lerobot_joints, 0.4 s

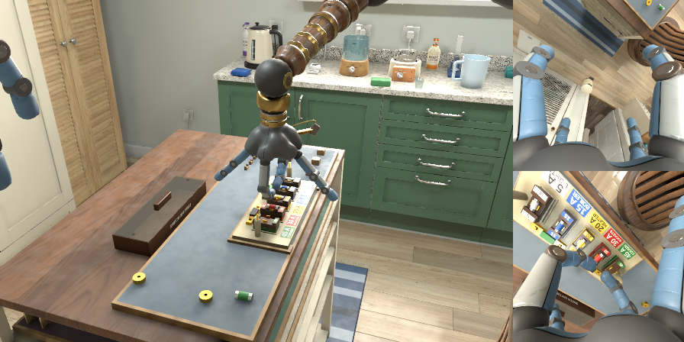R joints 42 78 -119 115 65 -70 -17, 525 -131 105, 0 0 -100, -14 99 0, 18, tips 0 -19 163, 145 0 158, 0 19 163, -146 0 158. L joints -19 101 81 112 -104 -94 -5, 522 553 510, 0 0 -100, 0 -100 0, 195, tips 0 110 179, 110 0 179, 0 -110 179, -110 0 179. Torso joints 566. Base. Camera 92 719 664, 44 -77 -46, -87 -48 -2
{"right_j1.pos": 41.8, "right_j2.pos": 77.5, "right_j3.pos": -119.4, "right_j4.pos": 115.5, "right_j5.pos": 64.6, "right_j6.pos": -70.2, "right_j7.pos": -16.5, "right_grip.pos": 9, "right_thumb_x.pos": 0.0, "right_thumb_y.pos": -18.9, "right_thumb_z.pos": 162.5, "right_index_x.pos": 145.3, "right_index_y.pos": 0.3, "right_index_z.pos": 158.3, "right_middle_x.pos": 0.1, "right_middle_y.pos": 19.0, "right_middle_z.pos": 162.6, "right_ring_x.pos": -145.8, "right_ring_y.pos": -0.2, "right_ring_z.pos": 157.8, "left_j1.pos": -18.6, "left_j2.pos": 101.3, "left_j3.pos": 81.1, "left_j4.pos": 111.9, "left_j5.pos": -103.6, "left_j6.pos": -93.9, "left_j7.pos": -4.6, "left_grip.pos": 100, "left_thumb_x.pos": 0.0, "left_thumb_y.pos": 109.7, "left_thumb_z.pos": 178.8, "left_index_x.pos": 109.8, "left_index_y.pos": 0.0, "left_index_z.pos": 178.8, "left_middle_x.pos": 0.0, "left_middle_y.pos": -109.8, "left_middle_z.pos": 178.8, "left_ring_x.pos": -109.8, "left_ring_y.pos": 0.0, "left_ring_z.pos": 178.8, "t1.pos": 566.2, "forward.pos": 0.0, "left.pos": 0.0, "turn_left.pos": 0.0}

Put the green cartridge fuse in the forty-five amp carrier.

{"right_j1.pos": 41.7, "right_j2.pos": 79.0, "right_j3.pos": -118.6, "right_j4.pos": 116.8, "right_j5.pos": 66.0, "right_j6.pos": -70.6, "right_j7.pos": -15.9, "right_grip.pos": 9, "right_thumb_x.pos": 0.0, "right_thumb_y.pos": -18.9, "right_thumb_z.pos": 162.5, "right_index_x.pos": 145.8, "right_index_y.pos": 0.3, "right_index_z.pos": 156.7, "right_middle_x.pos": 0.1, "right_middle_y.pos": 18.9, "right_middle_z.pos": 162.7, "right_ring_x.pos": -145.7, "right_ring_y.pos": -0.2, "right_ring_z.pos": 157.9, "left_j1.pos": -18.7, "left_j2.pos": 101.3, "left_j3.pos": 81.1, "left_j4.pos": 111.9, "left_j5.pos": -103.6, "left_j6.pos": -93.9, "left_j7.pos": -4.6, "left_grip.pos": 100, "left_thumb_x.pos": 0.0, "left_thumb_y.pos": 109.8, "left_thumb_z.pos": 178.8, "left_index_x.pos": 109.9, "left_index_y.pos": 0.0, "left_index_z.pos": 178.8, "left_middle_x.pos": 0.0, "left_middle_y.pos": -109.9, "left_middle_z.pos": 178.8, "left_ring_x.pos": -109.9, "left_ring_y.pos": 0.0, "left_ring_z.pos": 178.8, "t1.pos": 566.2, "forward.pos": 0.0, "left.pos": 0.1, "turn_left.pos": 0.0}
